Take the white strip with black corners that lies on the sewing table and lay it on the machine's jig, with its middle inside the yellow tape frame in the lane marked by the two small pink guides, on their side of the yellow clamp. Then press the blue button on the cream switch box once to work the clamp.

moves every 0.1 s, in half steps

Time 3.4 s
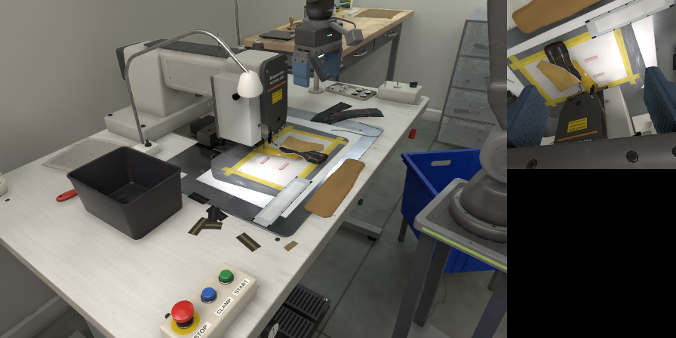C533 R534563444500600500427500432094

hold
R498506498500504500500
R496516498500510500495
R492530495500518500500
R489546491500528502490
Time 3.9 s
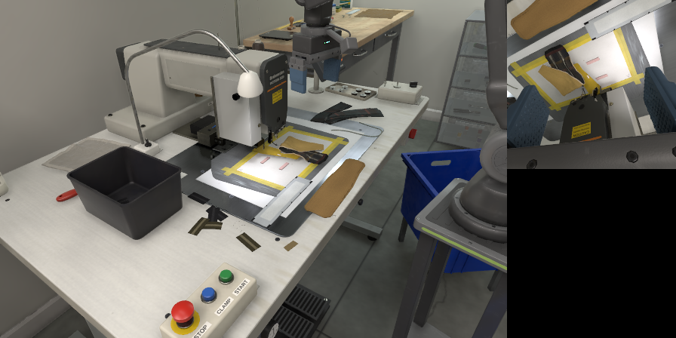C533 R532567443500600500421500439094

R483564486500540502500
R479576484500548502487
R477584484500552502500
R477586484500554502495
R478586482500556502500
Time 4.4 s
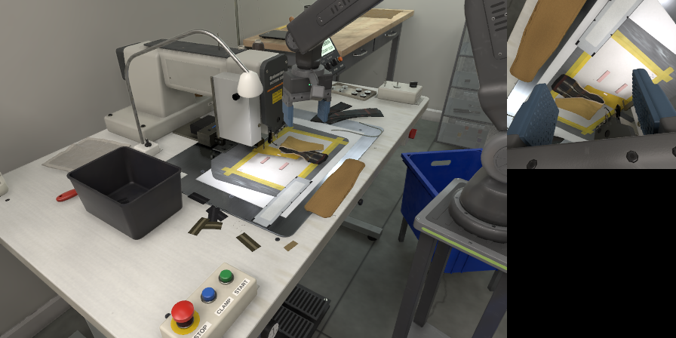C533 R527588439498600500402498480073

R480586482500556502496
R477586484500554502500
R477584484500554502496
R477584484500554502500
R479584484500554502500
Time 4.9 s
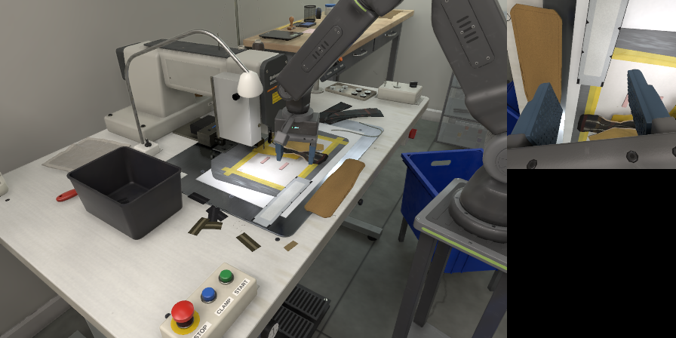C533 R521611434497600501405497530065

R481578484500550502500
R483566486502542502500
R487548491502532502500
R490532495500522502500
R494516497500512502500
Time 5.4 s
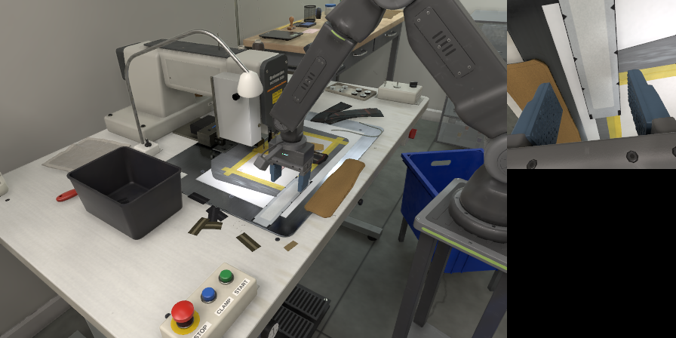C533 R517625432497600503418496557065

R498506498
hold
hold
R498514502
R496528504
R496544504
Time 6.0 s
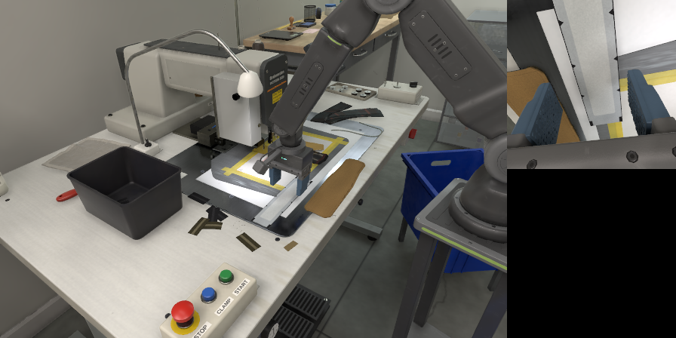C533 R517628432496600503419495558065

R498550504
R498540502
R500524500
R500512500
hold
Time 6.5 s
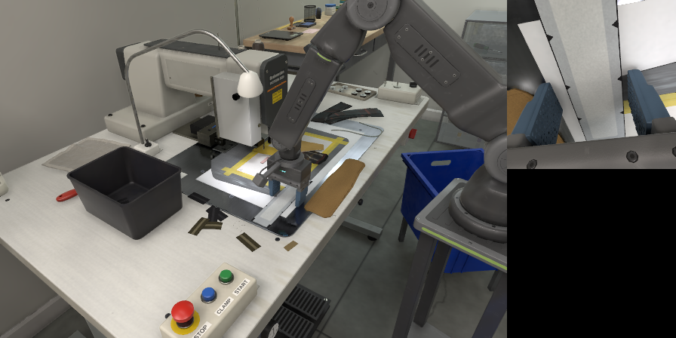C533 R516636432496600503419496558066

hold
R500504500500500500472
hold
hold
hold
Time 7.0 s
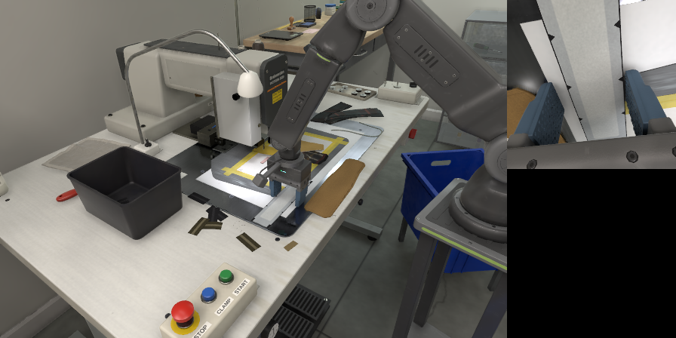C533 R517636432498600502418497558057

R498504502
hold
hold
R502504500500500502497
hold
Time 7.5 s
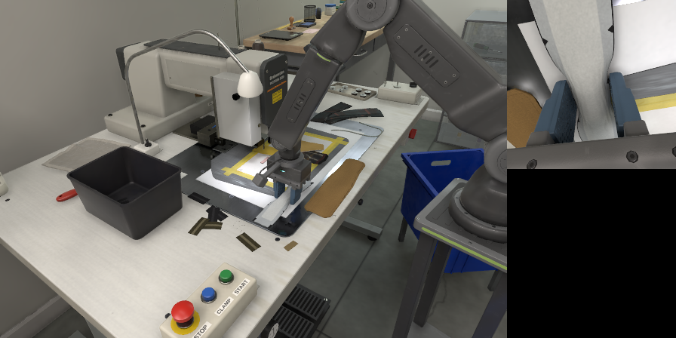C533 R516636432496600502419496558035

R500504500
hold
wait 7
R500494500
R500484500502500500490
R496470504502500502490
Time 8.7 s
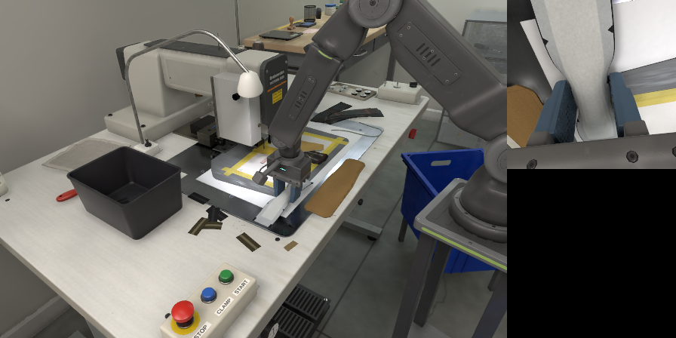C533 R516634432497600503419496558035

R491464505504500504490
R489466507503498506500
R491476505
R496488504502500502490
R498496502502500500490
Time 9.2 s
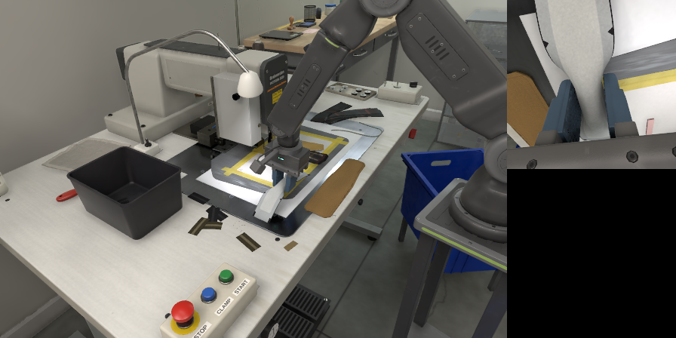C533 R514628433493600505418491557025

R500500500500500500490
R500500500500500500490
R500500500500500500495
hold
hold
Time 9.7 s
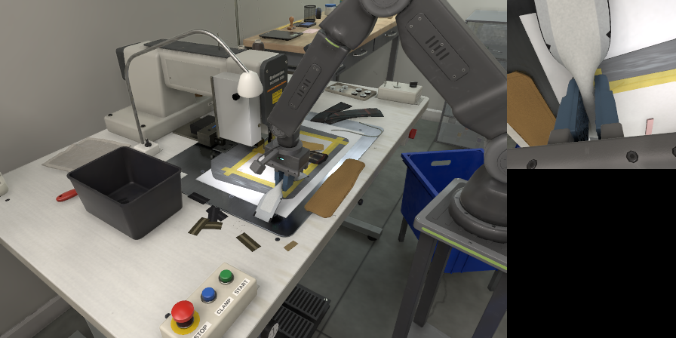C533 R514628433493600505418491557010

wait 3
R495500510502498502500
R490500523505494507500
R482502541509488509500
R473504552513484513500
R466504563515482515500
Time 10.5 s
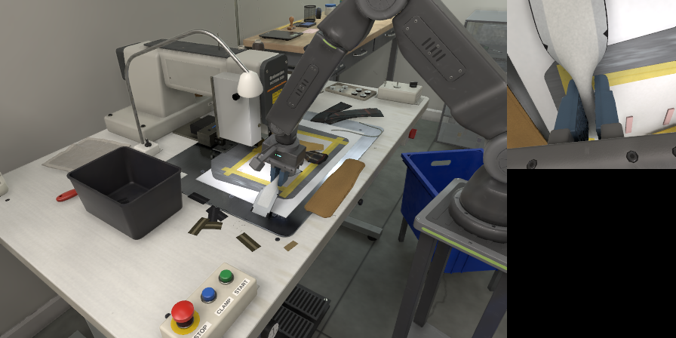C533 R511628441486598510415483550010

R462504567514482517500
R460508563512488517500
R463510553509494515500
R476516540501498512500
R491522529495500512500
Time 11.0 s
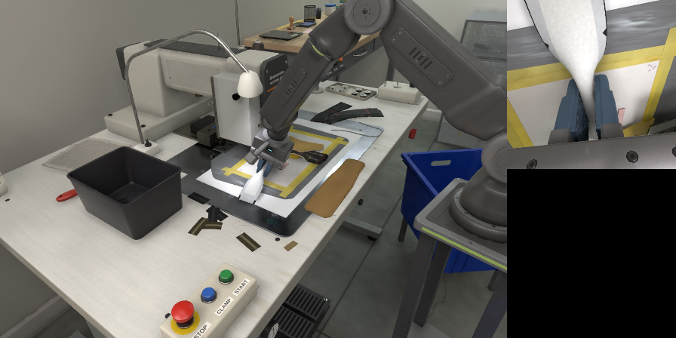C533 R501631456471594516414467540010

R502520520491500509500
R505510513489502507500
R503502508489502507500
R503500508491502507500
R503500508489504507500
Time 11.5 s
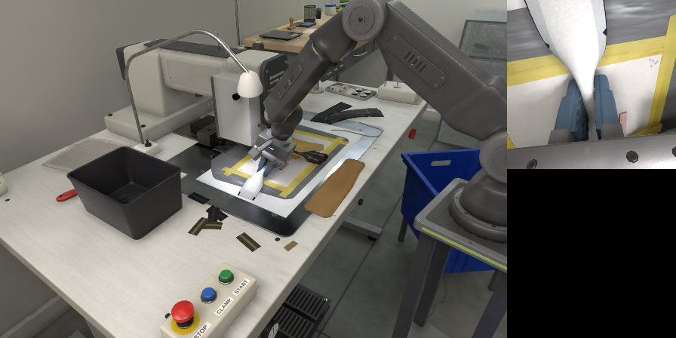C533 R502633460465593509417465544010

R503500508489504507500
R507500515491506505500
R508500523494508501500
R508500525496510500500
R508500521496508500500
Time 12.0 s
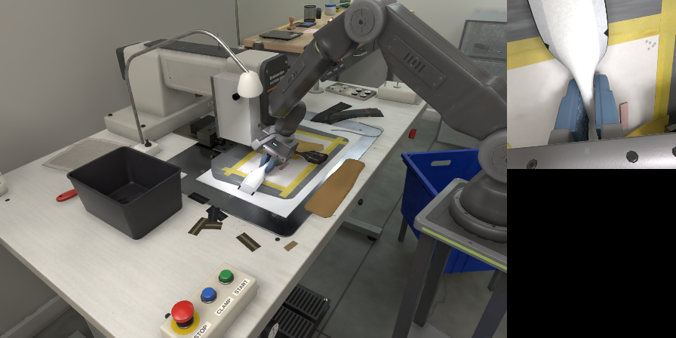C533 R504633464462592505422465551010

R505500511
R502500504500502500500
hold
hold
hold
R500500498500500500540
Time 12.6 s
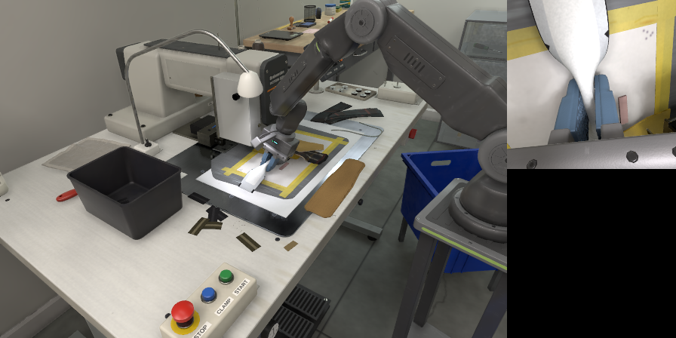C533 R504633466462592505423465553010

R502498498500500500540
R502496498500500500540
R502494498500502500540
R502494498500502500540
R502492500
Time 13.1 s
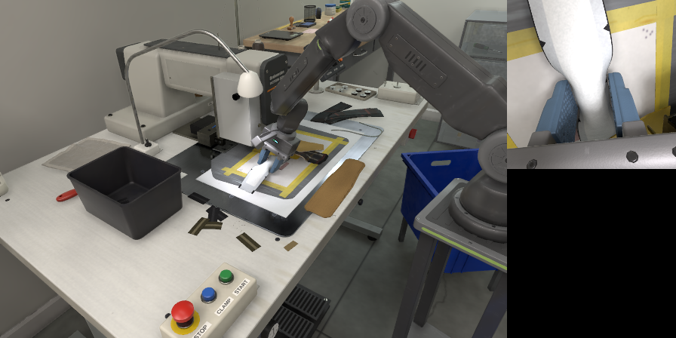C533 R505632465462592505423465554038

R500492500
R502494500
R507490495
R511486489
R519482474500502496500
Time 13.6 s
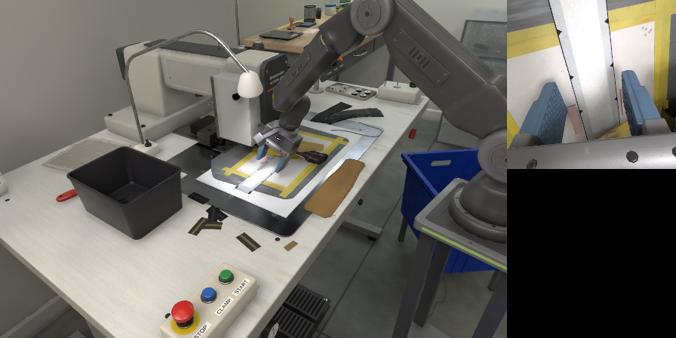C533 R507629464462592505423466554056

R522482458503504492500
R523486446503504488500
R521492446503506486500
R516496457503506488500
R511498473503504492500
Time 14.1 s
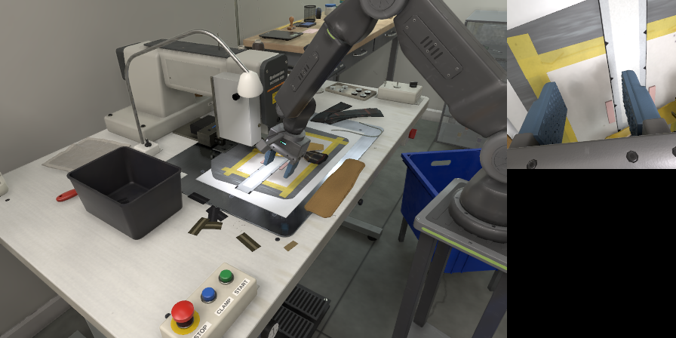C533 R512626451472595510423471557056

R505498486
R500500496500500498500
R500500500
hold
hold
R497498486500500498497
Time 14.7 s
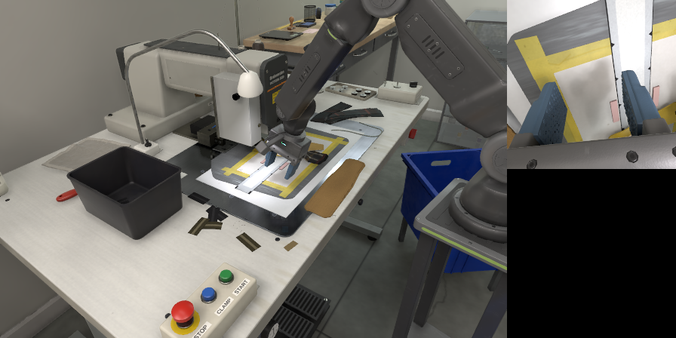C533 R512626450473596510423473557056

R493496469500500496493
R489490445499500494500
R485488424499500492486
R481484406499498490500
R477484397499498488493
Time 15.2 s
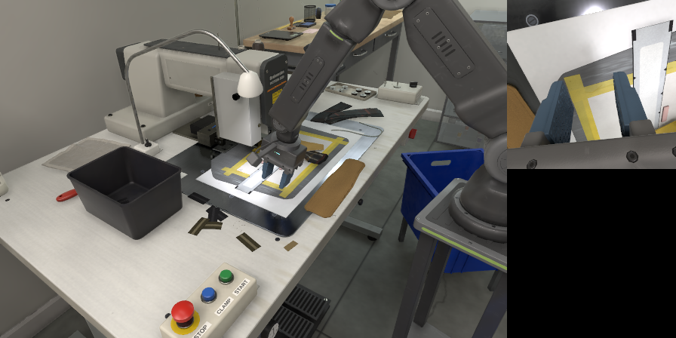C533 R508623432480598509420478556037

R476482395499500488500
R474484395497500490492
R470484395495500491500
R468484395495500493493
R464482394494500495500
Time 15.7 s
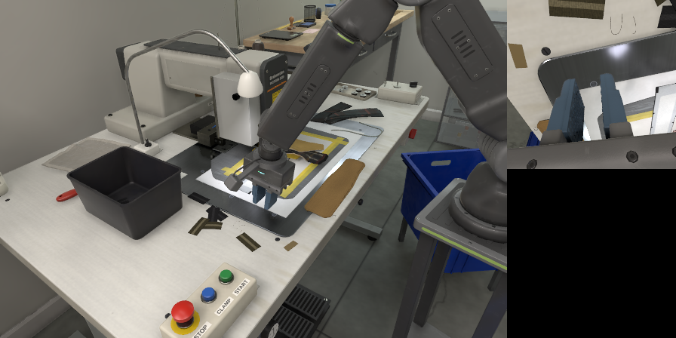C533 R501619404488599507419487557020

R461484396494500495492
R459484398492500497500
R459484398492500497495
R459484398492500497500
R457486398494500495495
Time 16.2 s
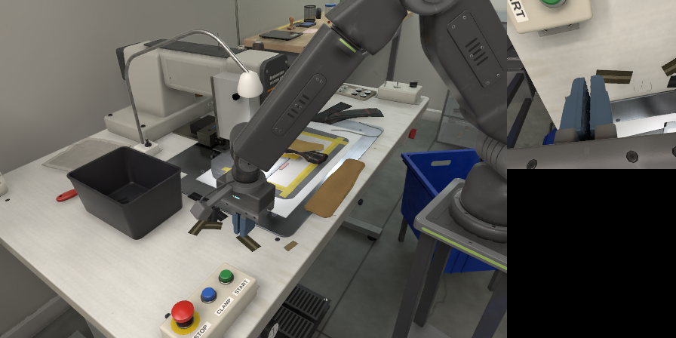C533 R490614376492600501418493557000

R453488399494500497500
R451492403
R450496413498500500500
R453500427
R463502448498500500500
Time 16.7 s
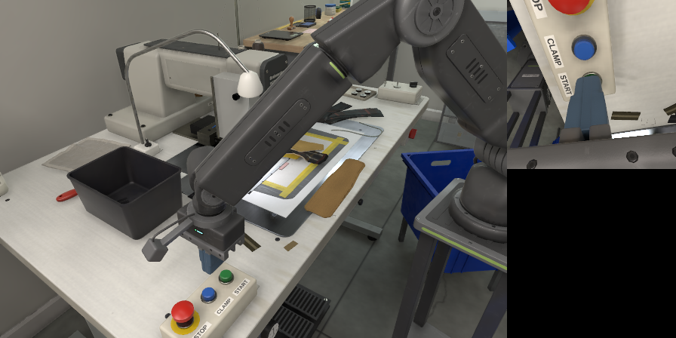C533 R478613354493600499418495557000

R475502468
R488500483
hold
hold
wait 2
R500512500
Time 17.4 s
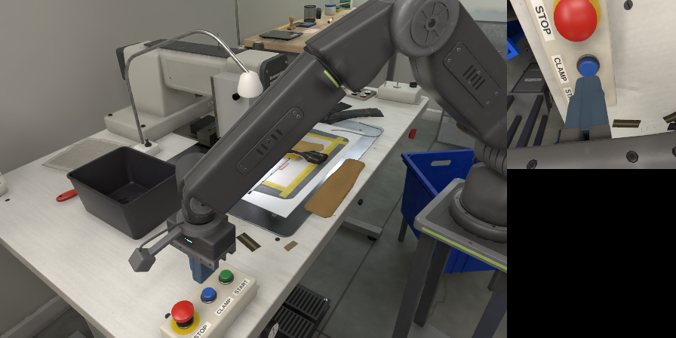C533 R475613351493600499418495557000

R500526500
R500540500
R500544500
R500544500
R500538500
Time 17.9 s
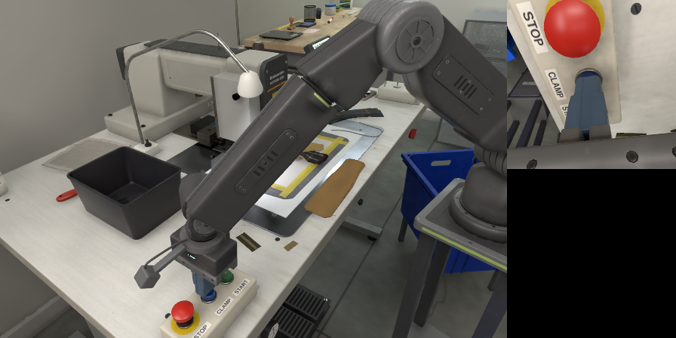C533 R475623351493600499418495557000

R498522500
hold
hold
hold
R498498500
R500482500500500500510
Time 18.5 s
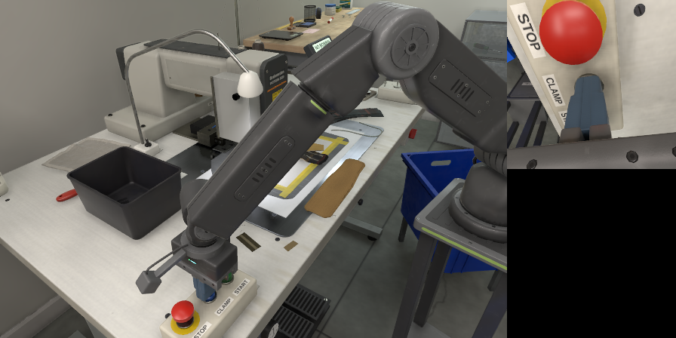C533 R475624351494600499418495557000

R504456502
R510436505500500502540
R521432510500500500540
R529438515500500500540
R527454515500500500540
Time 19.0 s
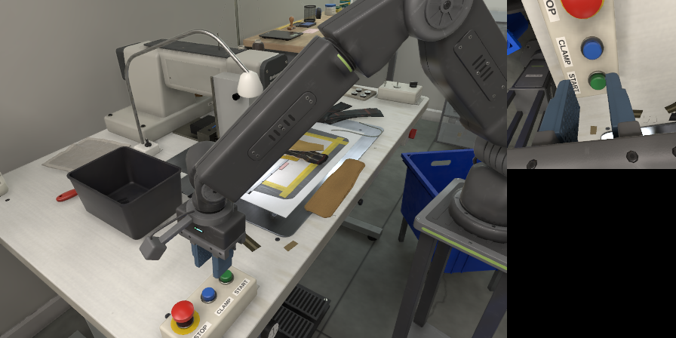C533 R480608353493600499418495557033

R519470510
hold
R504496500
hold
hold
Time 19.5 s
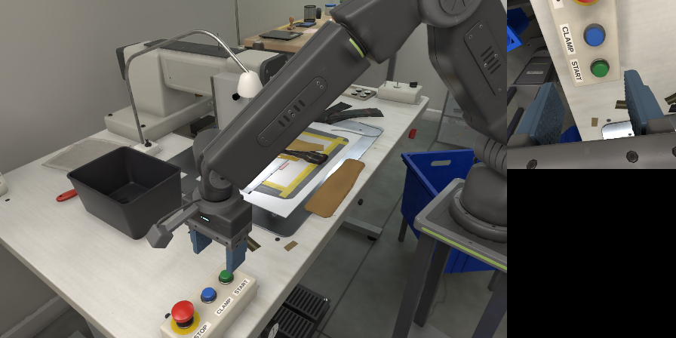C533 R482606354493600499418495557060

hold
hold
hold
hold
hold
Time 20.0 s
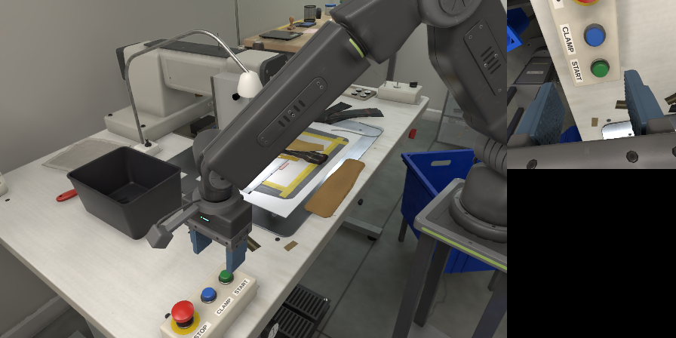C533 R482606354493600499418495557060

hold
hold
hold
hold
hold
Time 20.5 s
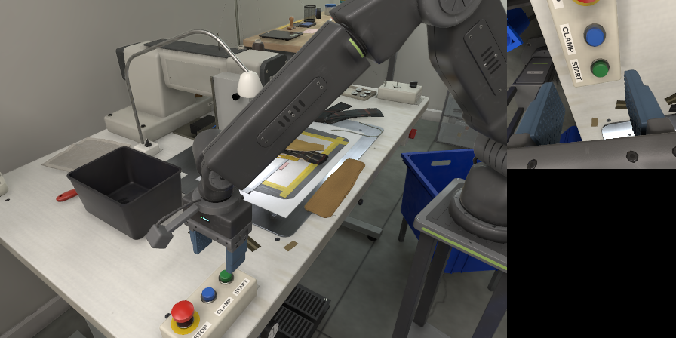C533 R482606354493600499418495557060

done
